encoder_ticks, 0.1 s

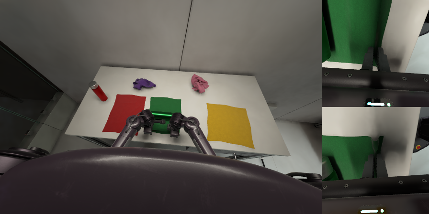R joints -3 5 -24 92 -46 -85 -19, 354 -58 893, 0 0 -100, -100 0 0, 5. L joints -9 5 -18 96 -33 -85 -39, 359 101 893, 0 0 -100, -100 0 0, 8. Torso joints 946. Base. Head 5 60. Camera 118 6 1640, 50 4 -87, 9 -100 0
2011,2110,1770,3091,1523,1083,1830,5,1946,2110,1847,3143,1670,1077,1608,8,946,0,0,2048,2105,2730

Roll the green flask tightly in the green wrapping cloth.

2013,2114,1767,3085,1525,1090,1831,2,1947,2111,1847,3139,1671,1081,1607,5,945,0,0,2048,2107,2729
